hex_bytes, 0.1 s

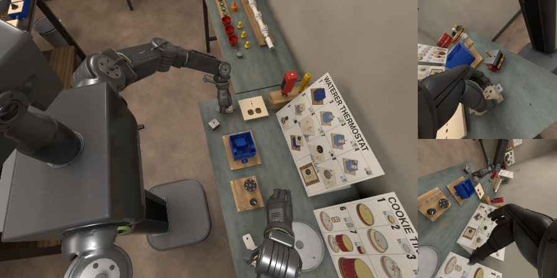R 168 639 50, 50 87 6, -12 0 99, 81, tips 13 -10 103, 18 89 104, 3 90 105, -11 90 102, -24 88 86. L 13 924 571, 1 100 1, -13 -1 99, 25, tips 13 -20 104, 20 -58 105, 5 -58 105, -8 -33 50, -18 -33 46. Base. Camera 953, -5 92 40, 100 6 0

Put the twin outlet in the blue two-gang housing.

800800800800800800000800800800800800800800800800800800800800800800800800800800800800DD5800800800800800800800800800800800800800800800800800800
